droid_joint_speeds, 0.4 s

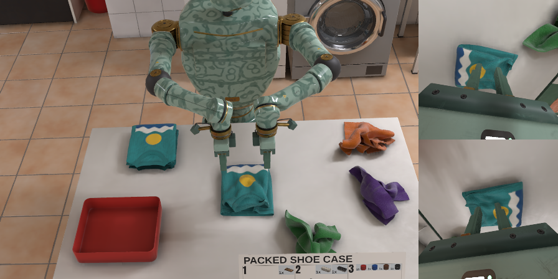R joints 107 4 -84 58 -134 112 105, 644 -22 136, 14 1 -99, -99 -2 -14, 29. L joints 113 22 -95 74 124 -104 -4, 636 121 131, 14 0 -99, 99 2 14, 29. Torso joints 210. Base. Camera 1849 70 1455, -71 -8 -71, -3 100 -8

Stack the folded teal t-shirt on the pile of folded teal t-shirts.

[-0.21, 0.18, -0.01, 0.61, -0.09, -0.02, 0.44, 0.63, -0.12, 0.11, -0.08, 0.47, -0.16, 0.17, 0.29, 0.61, 0.000, 0.000, 0.000, 0.000]
